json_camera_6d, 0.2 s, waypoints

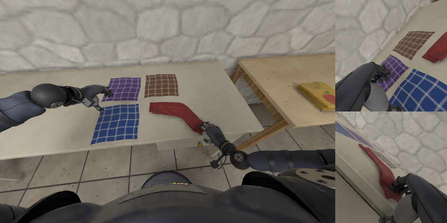R 202 127 643, -21 11 97, -36 -93 3, 66, tips 15 5 124, 21 86 125, 4 86 125, -13 86 122, -28 88 109. L -300 -44 546, 4 46 89, -25 87 -43, 69, tips 15 -4 124, 21 -89 125, 4 -89 125, -12 -89 122, -27 -90 109. Base. Head -5 55. Camera 1394, 0 -57 -82
{"right": {"position": [0.202, 0.127, 0.643], "rotation": [-0.908, 0.345, -0.238, -0.362, -0.932, 0.031], "gripper": 0.066, "thumb": [0.015, 0.005, 0.124], "index": [0.021, 0.086, 0.125], "middle": [0.004, 0.086, 0.125], "ring": [-0.013, 0.086, 0.122], "little": [-0.028, 0.088, 0.109]}, "left": {"position": [-0.300, -0.044, 0.546], "rotation": [0.967, 0.209, -0.147, -0.253, 0.865, -0.432], "gripper": 0.069, "thumb": [0.015, -0.004, 0.124], "index": [0.021, -0.089, 0.125], "middle": [0.004, -0.089, 0.125], "ring": [-0.012, -0.089, 0.122], "little": [-0.027, -0.090, 0.109]}, "base": [0.000, 0.000, 0.000], "head": [-0.087, 0.959]}

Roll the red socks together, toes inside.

{"right": {"position": [0.204, 0.129, 0.641], "rotation": [-0.908, 0.343, -0.240, -0.357, -0.934, 0.019], "gripper": 0.056, "thumb": [0.016, 0.014, 0.124], "index": [0.021, 0.083, 0.125], "middle": [0.004, 0.084, 0.125], "ring": [-0.013, 0.081, 0.122], "little": [-0.028, 0.083, 0.109]}, "left": {"position": [-0.300, -0.044, 0.546], "rotation": [0.967, 0.210, -0.147, -0.253, 0.865, -0.432], "gripper": 0.070, "thumb": [0.015, -0.004, 0.124], "index": [0.021, -0.088, 0.125], "middle": [0.004, -0.089, 0.125], "ring": [-0.012, -0.089, 0.122], "little": [-0.027, -0.091, 0.109]}, "base": [0.000, 0.000, 0.000], "head": [-0.087, 0.959]}
